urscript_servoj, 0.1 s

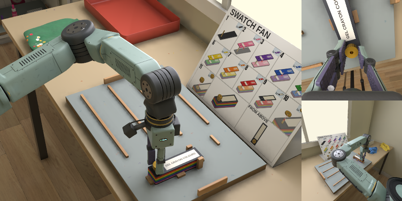R joints 2 102 78 100 75 100 108, 517 -398 78, 0 0 -100, -54 -84 0, 24. Torso joints 552. Base. Camera -49 -916 903, 56 54 -63, 70 -71 1
servoj([0.0373, 1.7851, 1.3553, 1.7483, 1.3169, 1.7405, 1.8806])
rq_move(204)
set_torso([0.552])
set_base([0.000, 0.000, 0.0000])

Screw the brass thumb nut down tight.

servoj([0.0353, 1.7891, 1.3607, 1.7508, 1.3141, 1.7343, 2.3848])
rq_move(220)
set_base([0.000, 0.000, 0.0001])
